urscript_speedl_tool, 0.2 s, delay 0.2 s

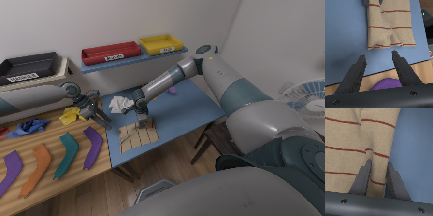R -147 625 390, -16 99 4, -35 -9 93, 32. L -316 553 345, 38 92 -11, 36 -26 -90, 59. Base. Head -23 49. Camera 650, 0 76 65, 100 0 0

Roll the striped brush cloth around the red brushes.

speedl(in_tool([0.000, 0.023, -0.015, -0.45, -0.02, -0.06]), a=5) # right
rq_move(198) # right
speedl(in_tool([0.000, 0.000, 0.000, 0.00, 0.00, 0.00]), a=5) # left
rq_move(138) # left
set_base([0.000, 0.000, 0.00])
set_head([0.00, 0.00])
